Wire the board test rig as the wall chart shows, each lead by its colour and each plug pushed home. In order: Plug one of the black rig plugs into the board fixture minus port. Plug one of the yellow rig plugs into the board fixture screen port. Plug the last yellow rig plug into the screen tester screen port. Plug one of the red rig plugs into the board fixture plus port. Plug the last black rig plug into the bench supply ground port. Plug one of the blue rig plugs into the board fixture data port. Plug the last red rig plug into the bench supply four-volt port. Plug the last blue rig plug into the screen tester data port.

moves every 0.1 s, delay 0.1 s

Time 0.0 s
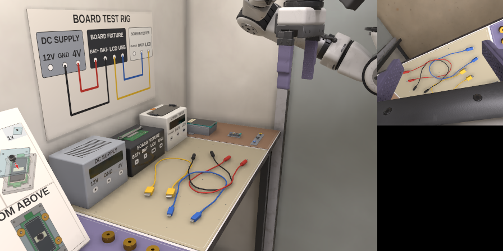C518 R549527398500600499439499421110e547496484

hold
B500502500
B498507500
B497514500
B495521500
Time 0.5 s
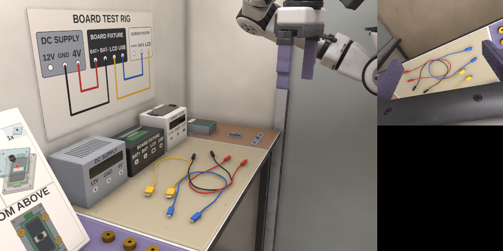C518 R548527396500600499439499421110e546496482

B494528500
B493533500
B492537500
B491540499
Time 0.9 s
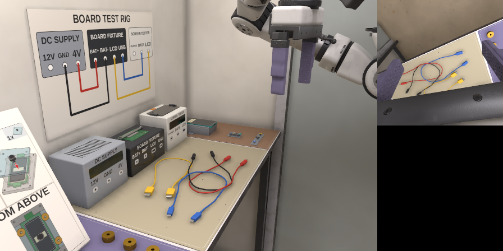C518 R543527384500600499439499421110e540496470

B491542499
B491542500
B491541500
B491539500
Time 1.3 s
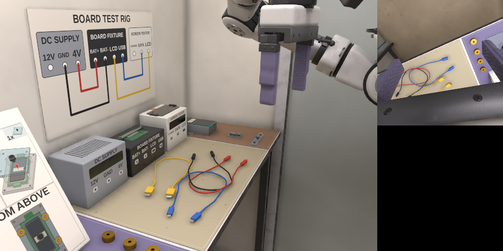C518 R535527368500600499438499421110e532496454

B492535499
B493531500
B495525500
B496519500
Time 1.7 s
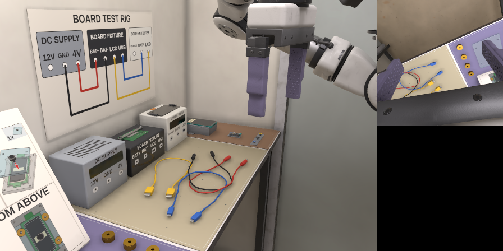C518 R529527356500600499438500421110e526496442

B498511500
hold
hold
R500500502500501500500 B500500500
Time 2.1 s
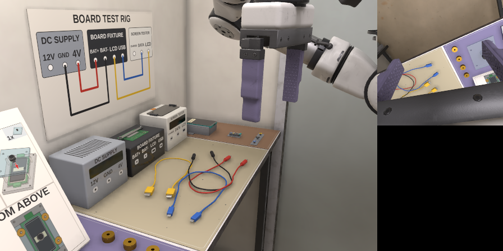C518 R528527353500600499438499421110e525496439

R498501504498506499500
R496503508497511498500
R494504513496516498500
R493504515495518498500
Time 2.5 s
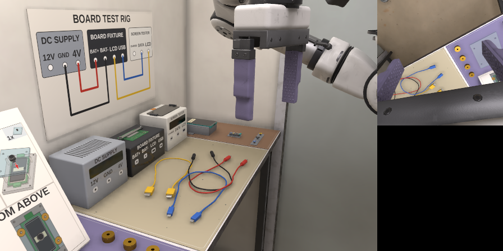C518 R526528356502600496428498431110e527498444

R493504515494519498500
R493504515494519499500
R492504515494520499500
R492504515494520499500
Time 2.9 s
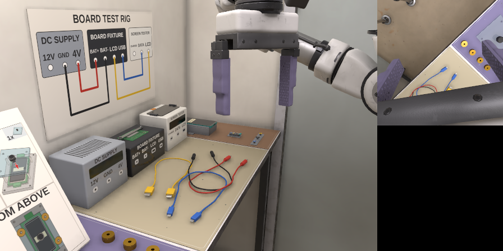C518 R523529363501599486412495453110e533500455

R492504516494519500500
R493504516494519501500
R493505516494519501500
R492505516494519501500
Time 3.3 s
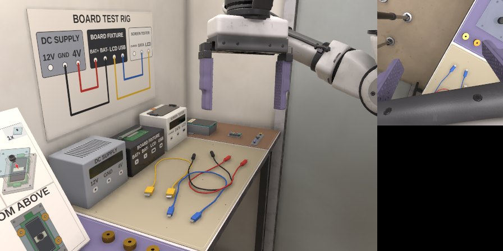C518 R520531369496597478402491480110e541503465

R492505516494519501500
R492504516494519502500
R492504517495519503500
R493504517495519503500
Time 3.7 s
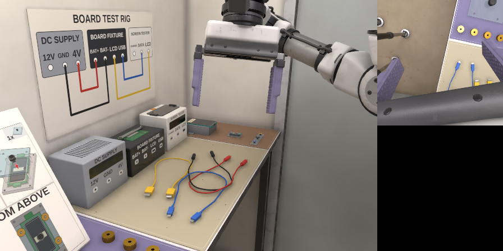C518 R516533376486595472401488508110e550506474

R493504517495519503500
R492505517495519503500
R492505517495520504500e522506514
R492504517496520504500
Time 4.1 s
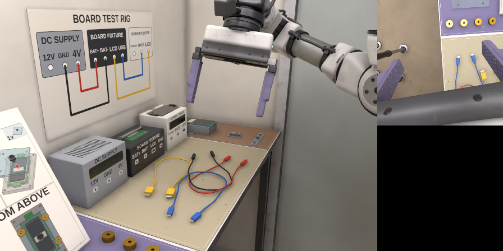C518 R513535383474592471408486536110e559508480

R493504518496519505500
R493504518496519505500
R493505518497519505500
R492505517498519505500
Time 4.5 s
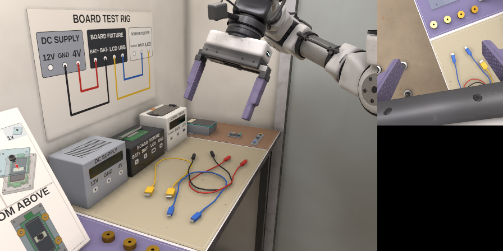C518 R510537391460588475423483561110e569508485

R492505517498519506500
R493504518498519506500
R493504519498519506500
R493505518499519506500
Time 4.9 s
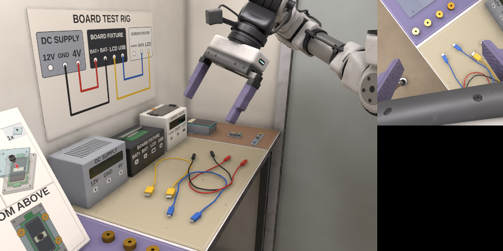C518 R507538398448584485444479580110e576506487

R493505518499519506500
R493504518500520506500e506490499
R494504518500520507500
R493505518501519507500
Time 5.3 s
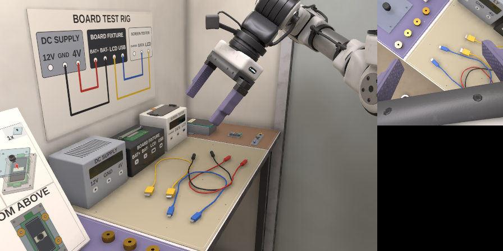C518 R504540405438578500471476593110e579502486

R493505519502519506500
R492504519502519505500e488493494
R492503519502519505500e481502495
R493504518503520506500e480498494
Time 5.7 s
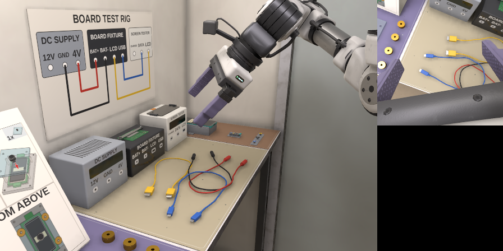C518 R501542413435573520499473596110e576499484

R495505518503520506500e484489490
R495505518504519506500
R494504519504519506500
R494504519505519505500
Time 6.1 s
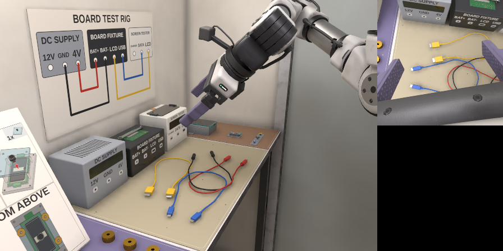C518 R499544421437566541528470591110e569494480

R494504519505519504500
R494504518505519504500
R495504516504517504500
R496503512504513503500
